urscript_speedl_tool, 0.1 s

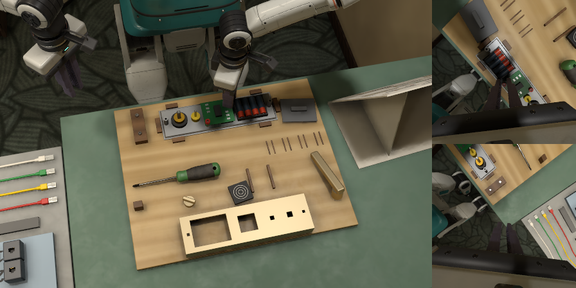R -287 946 612, 0 100 0, -54 0 -84, 14. L 61 1059 657, 0 100 0, -31 0 -95, 17. Base. Camera 1904, 2 89 45, 100 -3 0

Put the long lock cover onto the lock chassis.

speedl(in_tool([0.000, 0.000, 0.000, 0.00, 0.00, 0.00]), a=5) # right
rq_move(226) # right
speedl(in_tool([0.000, 0.006, -0.046, 0.00, 0.00, 0.00]), a=5) # left
rq_move(204) # left
set_base([0.000, 0.000, 0.00])
